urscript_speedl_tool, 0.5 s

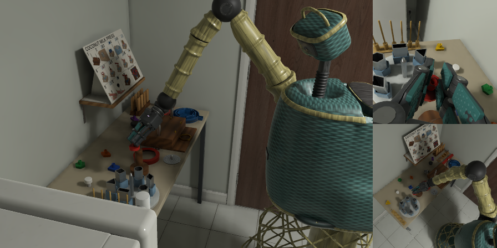R -210 784 1353, -59 58 -57, -69 0 72, 15. Camera 1005, 1 46 89, 100 -2 0

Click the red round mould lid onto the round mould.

speedl(in_tool([-0.086, -0.078, 0.093, 0.00, 0.00, 0.00]), a=5)
rq_move(235)
